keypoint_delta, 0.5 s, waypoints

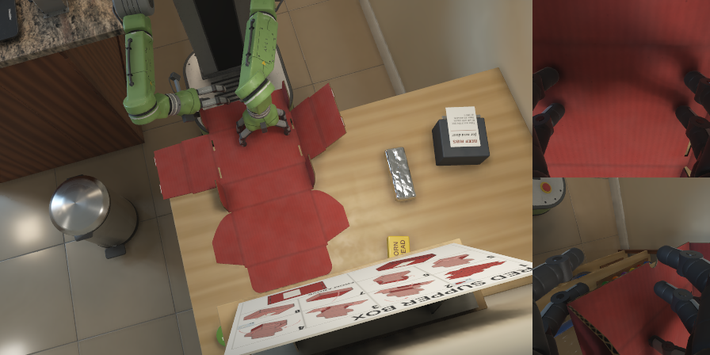R -243 1234 615, 64 68 37, 72 -70 4, 63, tips 18 -40 146, 18 39 146, -18 40 146, -18 -40 146. L -102 1237 513, 0 100 -2, 97 0 25, 110, tips 18 63 147, 18 -63 147, -18 -63 146, -18 63 147. Base. Camera 1253, -7 95 29, 100 8 0

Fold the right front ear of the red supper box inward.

R504448482501509478507503486t500500500i500500500m500501500r500501500 L501516502485501501513501507t500498500i500506502m500500500r500494502 B500500500
